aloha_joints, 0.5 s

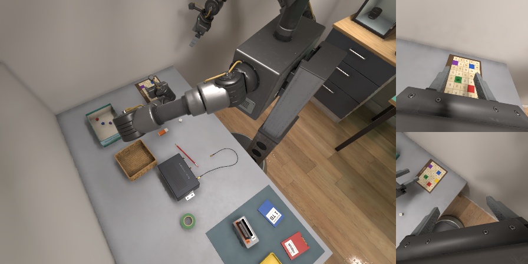R joints 129 8 -124 120 -44 -6 -18, 513 -38 272, 41 21 -89, 58 -81 8, 110. L joints 65 57 -114 123 28 -51 -109, 547 265 93, 84 -20 -50, -24 -97 0, 58. Torso joints 732. Base. Camera -151 707 969, 30 -39 -87, -74 -67 4
[1.133, 0.999, -1.990, 2.139, 0.482, -0.892, -1.907, 0.52, 2.253, 0.133, -2.164, 2.090, -0.766, -0.107, -0.320, 1.00, 0.732, 0.000, 0.000, 0.000]

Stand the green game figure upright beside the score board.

[1.165, 1.031, -1.986, 2.199, 0.450, -0.921, -1.896, 0.55, 2.251, 0.132, -2.165, 2.090, -0.766, -0.110, -0.319, 1.00, 0.733, 0.000, 0.000, 0.000]
